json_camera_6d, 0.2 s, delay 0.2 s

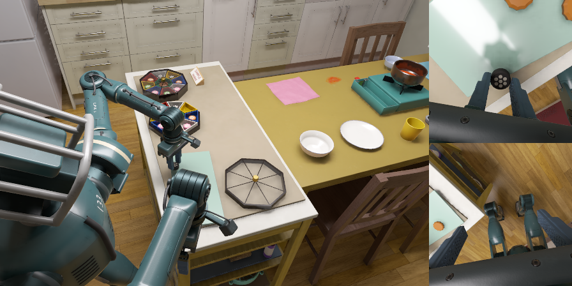R -55 231 739, -5 71 70, -18 68 -71, 110. L -144 72 1170, -4 72 70, -57 56 -61, 30. Base. Camera 937, 5 -71 -70
{"right": {"position": [-0.055, 0.231, 0.739], "rotation": [0.982, 0.165, -0.096, -0.184, 0.680, -0.710], "gripper": 0.110}, "left": {"position": [-0.144, 0.072, 1.170], "rotation": [0.823, 0.420, -0.381, -0.566, 0.557, -0.608], "gripper": 0.030}, "base": [0.000, 0.000, 0.000]}

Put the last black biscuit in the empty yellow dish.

{"right": {"position": [-0.055, 0.231, 0.739], "rotation": [0.982, 0.166, -0.096, -0.184, 0.680, -0.710], "gripper": 0.110}, "left": {"position": [-0.140, 0.032, 1.170], "rotation": [0.818, 0.427, -0.386, -0.574, 0.562, -0.596], "gripper": 0.029}, "base": [0.000, 0.000, 0.000]}
